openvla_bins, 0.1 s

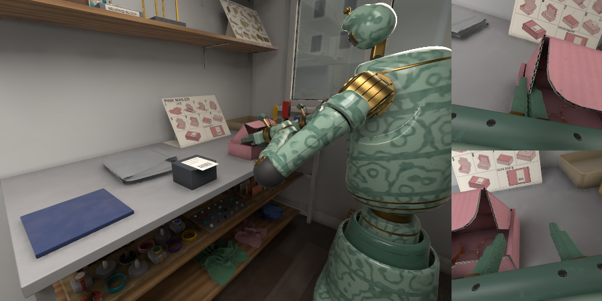R 284 -111 1125, -70 16 70, 64 -29 71, 68. L 87 -50 989, -71 11 70, 65 -26 71, 2. Base. Camera 338, -2 -95 -30

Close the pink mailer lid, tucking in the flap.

127 117 126 132 125 105 157 128 128 128 128 128 128 0 128 128 128
